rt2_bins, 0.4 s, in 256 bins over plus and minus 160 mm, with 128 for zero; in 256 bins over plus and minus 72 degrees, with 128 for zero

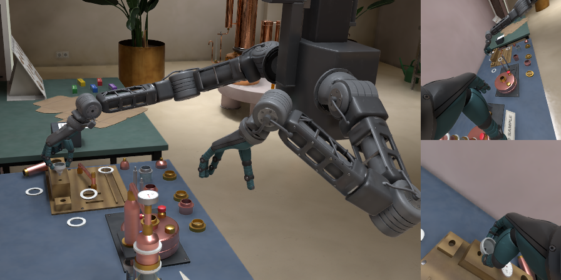R 735 -365 123, 0 -1 -100, 100 0 0, 35, tips 15 22 124, 24 72 125, 6 72 125, -11 43 56. L 390 300 332, 0 0 -100, -58 82 0, 96, tips 15 12 123, 21 -106 124, 4 -106 125, -13 -107 122. Base. Camera 839 1360 851, -33 -88 -35, -94 33 5

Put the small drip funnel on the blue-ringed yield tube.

0 111 160 149 128 128 140 202 128 128 128 128 128 128 128 128 128 128 128 128 128 128 128 128 128 128 0 128 128 128 128 128 128 128 128 128 128 128 128 128 128 128
